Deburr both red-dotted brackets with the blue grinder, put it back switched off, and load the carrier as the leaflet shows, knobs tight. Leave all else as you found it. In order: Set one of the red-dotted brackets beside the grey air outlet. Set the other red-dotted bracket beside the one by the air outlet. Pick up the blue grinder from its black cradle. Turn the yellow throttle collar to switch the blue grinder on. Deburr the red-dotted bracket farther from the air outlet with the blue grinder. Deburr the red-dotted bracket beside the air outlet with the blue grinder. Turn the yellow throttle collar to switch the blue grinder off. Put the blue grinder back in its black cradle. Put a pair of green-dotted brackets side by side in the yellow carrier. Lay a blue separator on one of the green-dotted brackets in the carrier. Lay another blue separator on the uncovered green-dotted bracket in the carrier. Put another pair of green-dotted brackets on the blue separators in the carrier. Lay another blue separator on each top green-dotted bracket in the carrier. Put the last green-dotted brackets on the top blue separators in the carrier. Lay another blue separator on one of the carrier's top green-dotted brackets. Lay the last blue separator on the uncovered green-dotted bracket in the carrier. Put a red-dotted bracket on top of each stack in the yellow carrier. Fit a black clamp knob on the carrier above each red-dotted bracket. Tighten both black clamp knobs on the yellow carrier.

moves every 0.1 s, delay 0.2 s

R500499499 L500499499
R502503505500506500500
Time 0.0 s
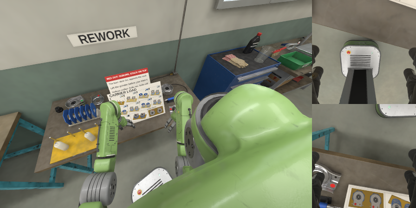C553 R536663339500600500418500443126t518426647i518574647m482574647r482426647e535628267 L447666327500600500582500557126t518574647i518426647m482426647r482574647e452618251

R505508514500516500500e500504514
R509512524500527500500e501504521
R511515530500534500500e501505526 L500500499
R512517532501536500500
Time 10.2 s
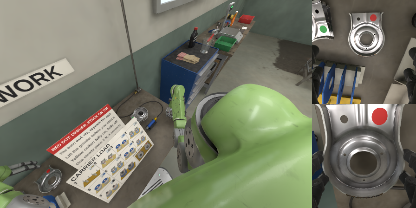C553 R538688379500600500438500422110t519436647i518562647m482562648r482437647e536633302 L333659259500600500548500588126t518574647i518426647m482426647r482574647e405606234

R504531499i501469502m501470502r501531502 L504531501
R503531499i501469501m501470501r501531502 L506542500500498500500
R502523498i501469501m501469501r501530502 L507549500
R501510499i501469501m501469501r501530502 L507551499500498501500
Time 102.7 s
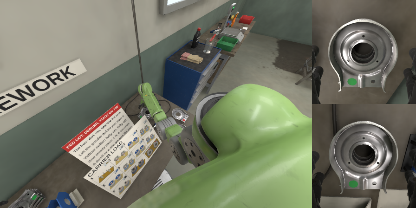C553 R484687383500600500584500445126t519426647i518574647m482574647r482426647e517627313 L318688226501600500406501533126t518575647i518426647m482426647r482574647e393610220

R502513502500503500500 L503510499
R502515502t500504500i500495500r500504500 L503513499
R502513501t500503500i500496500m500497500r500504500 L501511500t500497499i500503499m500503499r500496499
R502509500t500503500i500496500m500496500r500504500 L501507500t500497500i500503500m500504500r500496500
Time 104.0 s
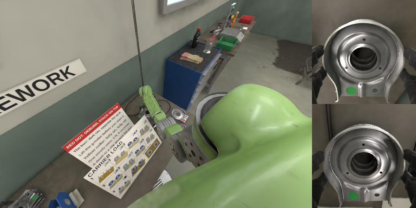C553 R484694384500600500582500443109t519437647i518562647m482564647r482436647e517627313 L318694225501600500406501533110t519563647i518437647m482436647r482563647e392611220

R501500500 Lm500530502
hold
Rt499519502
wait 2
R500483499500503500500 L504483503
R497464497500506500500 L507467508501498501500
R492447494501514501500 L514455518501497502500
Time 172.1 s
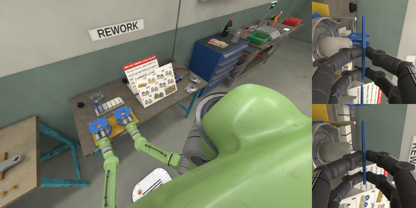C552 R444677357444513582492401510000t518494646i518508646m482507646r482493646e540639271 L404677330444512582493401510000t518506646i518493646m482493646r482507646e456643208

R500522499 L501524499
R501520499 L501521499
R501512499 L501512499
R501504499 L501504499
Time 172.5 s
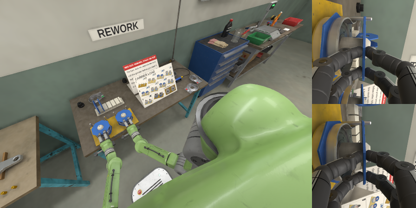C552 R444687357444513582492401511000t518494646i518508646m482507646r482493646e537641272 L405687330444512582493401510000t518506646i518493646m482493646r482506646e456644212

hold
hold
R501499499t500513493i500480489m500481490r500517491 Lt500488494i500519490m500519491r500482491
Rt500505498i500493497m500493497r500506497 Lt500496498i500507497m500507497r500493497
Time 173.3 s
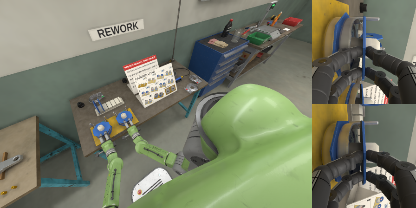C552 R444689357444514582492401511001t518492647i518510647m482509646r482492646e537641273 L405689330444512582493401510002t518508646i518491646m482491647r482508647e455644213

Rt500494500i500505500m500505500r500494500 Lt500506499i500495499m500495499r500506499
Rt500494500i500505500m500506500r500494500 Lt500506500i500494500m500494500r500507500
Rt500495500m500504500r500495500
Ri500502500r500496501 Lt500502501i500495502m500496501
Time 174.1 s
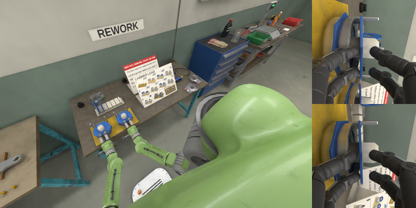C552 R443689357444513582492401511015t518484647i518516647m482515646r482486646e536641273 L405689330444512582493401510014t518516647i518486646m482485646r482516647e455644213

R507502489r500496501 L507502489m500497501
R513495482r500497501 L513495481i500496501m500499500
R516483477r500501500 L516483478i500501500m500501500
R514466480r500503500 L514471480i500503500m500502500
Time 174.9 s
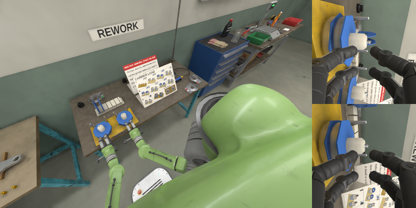C552 R450674347444514582492401512016t518484647i518516647m482515646r482483647e552636266 L411677320444512582493401510017t518516647i518483647m482484647r482516647e457641197

R499437501 L500456501
R500438500e506484498 L500453500e500497496
R500440499e504485499 L500450499e500498496
R500449499e501489500 L500445499e500499498
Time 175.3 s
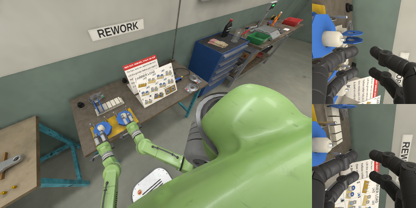C552 R451648346444514581492401512016t518484647i518516647m482515646r482484647e556628264 L412659319444512582493401510016t518516647i518484647m482484647r482516647e458640192

R500461500e499495501 L500443500e500500501
R500479500e499500501 L500450501e499500506
L500462501e499500507
L500478500e499500504
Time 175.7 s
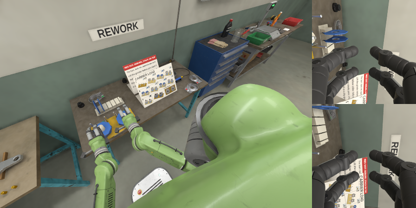C552 R450629346444514582492401511016t518484647i518516647m482516646r482484647e556625265 L412637320444512582493401510016t518516647i518484647m482484647r482516647e458639193

R500500500 Le500500502
hold
hold
hold
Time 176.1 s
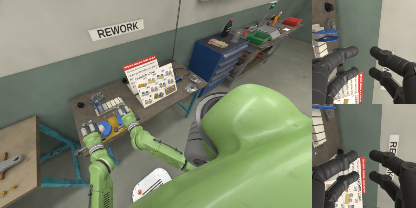C552 R450629346444513582492401511016t518484647i518516647m482516646r482484647e556625264 L412629319444512582493401510016t518516647i518484647m482484647r482516647e457640194

hold
L499500500
hold
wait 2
B501499500
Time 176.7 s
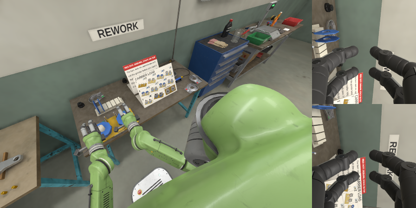C552 R450629346444513582492401511016t518484647i518516647m482516646r482484647e556625264 L411629320444512582493401510016t518516647i518484647m482484647r482516647e458640194

B506497498
B512493495
B520488493
B526484491
B532480489
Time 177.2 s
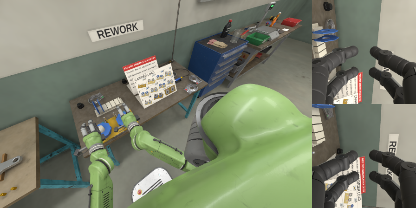C552 R450628347444513582492401511016t518484647i518516647m482516646r482484647e556625266 L411629320444512582493401509016t518516647i518484647m482484647r482516647e457640196

B538477486
B543474484
B548471483
B552468482
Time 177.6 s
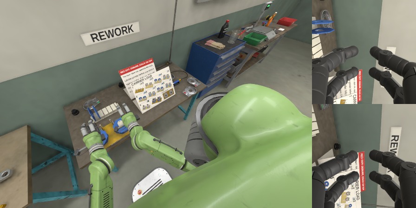C552 R450628347444513582492401511016t518484647i518516647m482516646r482484647e556625267 L411629320444512582493401510016t518516647i518484647m482484647r482516647e457640198

B556466480
B559464478
B561462478
B562461478
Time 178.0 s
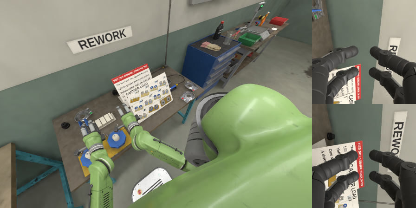C552 R450628347444513582492401511016t518484647i518516647m482516646r482484647e556625269 L412629320444512582493401510016t518516647i518484647m482484647r482516647e457640199

B563461477
B563461477
B563461477
B561463478
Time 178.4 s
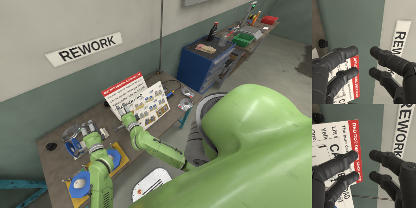C552 R450629346444514582492401511016t518484647i518516647m482516646r482484647e556625268 L412629320444512582493401510016t518516647i518484647m482484647r482516647e457640198

B559464479
B557465480
B554467481
B549470482
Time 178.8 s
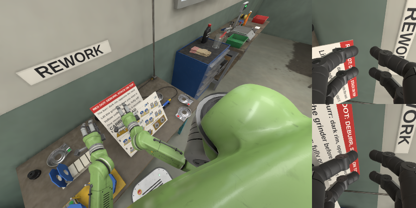C553 R450629346444514582492401511016t518484647i518516647m482516646r482484647e556625264 L412629319444512582493401510016t518516647i518484647m482484647r482516647e458640194

B544473484
B539476486
B534480488
B528483490
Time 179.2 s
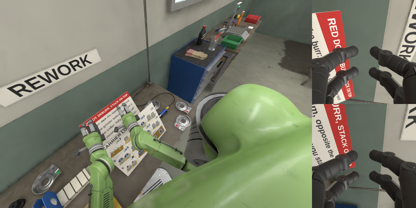C553 R451629346444514582492401511016t518484647i518516647m482516646r482484647e556625265 L412629319444512582493401510016t518516647i518484647m482484647r482516647e457640195

B521487492
B515491495
B508496497
hold
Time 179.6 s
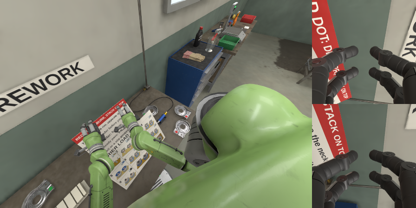C553 R451629346444514582492401511016t518484647i518516647m482516646r482484647e556625264 L412629319444512582493401510016t518516647i518484647m482484647r482516647e458640193

hold
hold
hold
hold
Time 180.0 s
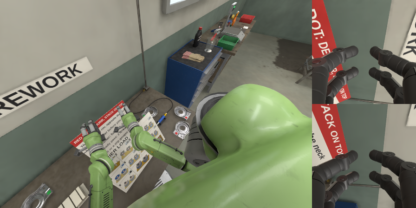C552 R451629346444513582492401511016t518484647i518516647m482516646r482484647e556625264 L412629319444512582493401510016t518516647i518484647m482484647r482516647e458640194

hold
R505501507491505504500t500495500i500506500m500506500r500495500 L490498491495496498500t500505500i500495500m500495500r500505500
R510501512482510508500t500489500i500511500m500511500r500489500e490500502 L481495480490493496500t500511500i500490500m500489500r500511500
R513496514477515511500t500485500i500516500m500516500r500484500e484501504 L476492475487491494500t500515500i500485500m500485500r500515500e504500509
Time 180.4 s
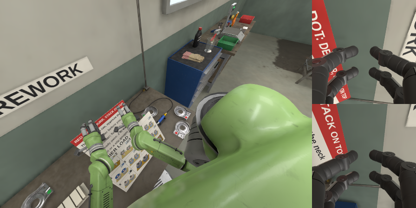C552 R451629347444514582493401512016t518484647i518516647m482516646r482484647e555625264 L411629319444513582493401510017t518516647i518483647m482484647r482516647e458640194

R514491515476518512500t500483500i500517500m500518500r500482500e479499508 L476492475486490494500t500517500i500483500m500482500r500517500e503503515
R514490516476520512500t500483500i500518500m500518500r500482500e475498510 L476494475486490495500t500517500i500482500m500482500r500518500e501504518
R514489517478521512500t500483500i500518500m500518500r500482500e483499507 L476493476487490495500t500517500i500482500m500482500r500519500e499500519
R514491518479522512500t500483500i500519500m500518500r500482500 L475495476487489495500t500517500i500481500m500482500r500519500
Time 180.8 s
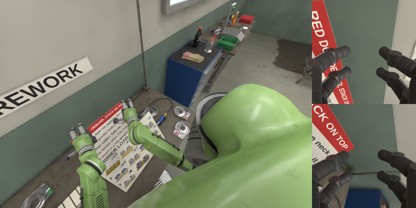C552 R457628354459534585515411543052t518465647i518534647m482534647r482466647e547625267 L401627309436531570483405527052t518535647i518467647m482466647r482533647e459640199

R515491519479525513500t500483500i500518500m500518500r500482500 L474494475487488495500t500517499i500482499m500482499r500518499
R516493520478527515500t500483499i500518499m500518499r500482499 L472495473486488495500t500518499i500482499m500482499r500518499
R517494521477528516500t500484500i500518499m500518500r500482499 L470494472487489493500t500518499i500482499m500482499r500518499
R518496522477529516500t500485499i500515499m500515499r500486499 L469495471488490491500t500513501i500485500m500485500r500515500
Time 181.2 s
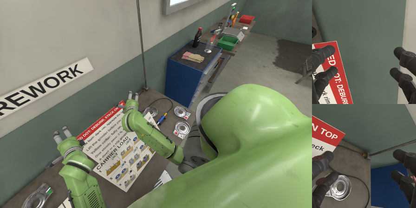C552 R462626360476551583543429556092t518445647i518554647m482554647r482446648e538624272 L392627300430545555473412539092t518554647i518446647m482447647r482554647e459641205

R519497522477530516500t500492500m500508500 L469496470488491490500t500507501i500491500
R519501522478532514500i500503500m500503500r500497500 L469497470489491488500t500503500
R518506522480534513500 L469497469490491487500
R518521522481534512500 L468498468490492487500
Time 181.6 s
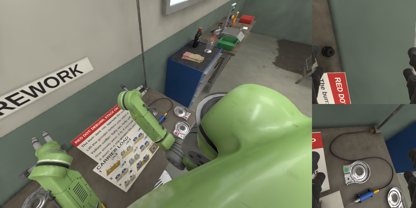C552 R470625369493572568579462549126t518426646i518574646m482573646r482427646e525618282 L379626287430562537458424549126t518573647i518426647m482426647r482574646e454639218

R519537521482533512500 L467498467489492487500
R518551519484530511500 L466499467489491487500
R516558517485528510500 L466502467489491486500
R515562516486526509500 L466512465490491486500
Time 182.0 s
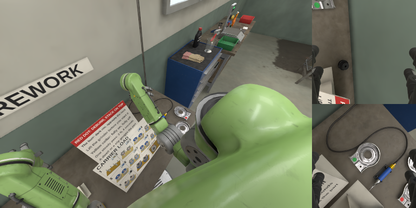C552 R478634378506589545599488511126t518426647i518574646m482574646r482426646e518613295 L366626274441578519439441553126t518575646i518426647m482426647r482574647e442633227

R515563516488524508500 L465523465492492486500
R514565514489523507500 L468537468495494487500t500499500e478493496
R513565513489521507500e501511511 L472547471497495488500e484501494
R512565512490520507500e502509523 L476554474500496490500e492503496
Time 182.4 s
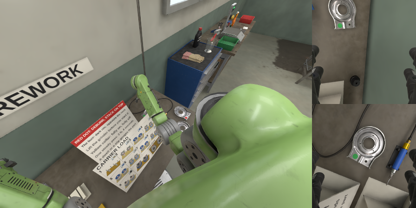C553 R485664385507598520595500469126t518426647i518574646m482574646r482426647e517620307 L350633258460592500421465551126t518575646i518426647m482426647r482574647e427624230

R511562512491519506500 L478556477501496491500
R510554510493515505500 L480557478502497491500
R507543506495510503500 L479557479502497491500
R503525502498505502500 L478558479502497491500
